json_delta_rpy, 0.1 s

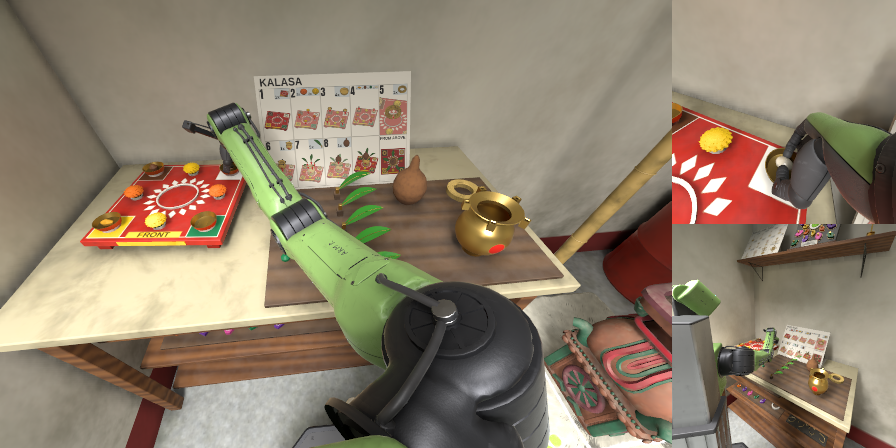R 754 -363 814, 25 21 -95, 66 -75 1, 5, tips 18 32 106, 19 60 108, 6 44 68, -10 41 60. Base. Head -50 45. Camera 102 -62 1233, 46 -54 -71, -77 -64 0

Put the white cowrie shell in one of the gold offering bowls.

{"arm": {"grip": 0.03, "index": {"index_x": 0.2, "index_y": 2.6, "index_z": 0.6}}}
